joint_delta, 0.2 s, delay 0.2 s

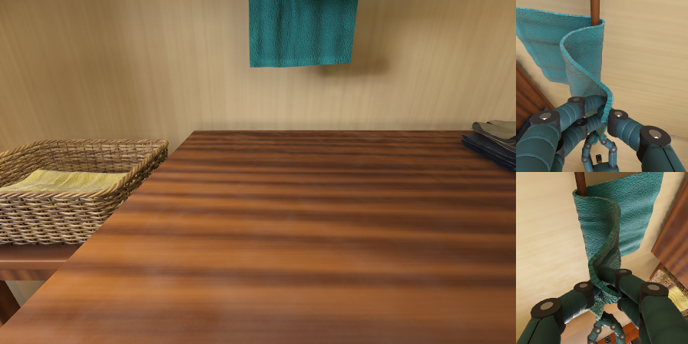R joints 90 75 -32 94 -89 47 15, 681 -189 1174, 73 61 -33, -40 -2 -92, 0, tips 0 -6 146, 12 4 147, -12 7 149. L joints 85 35 -14 100 -132 58 18, 677 10 1181, 73 -67 -12, 16 0 99, 0, tips 0 4 146, 12 -8 147, -12 -5 146. Torso joints 397. Base. Head 0 24. Camera 190 0 957, 91 0 -41, 0 -100 0

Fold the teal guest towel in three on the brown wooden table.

R545498502473520506468500t500528483i500479489m500475487 L548507504484501509495500t500474484i500523488m500520489 T501
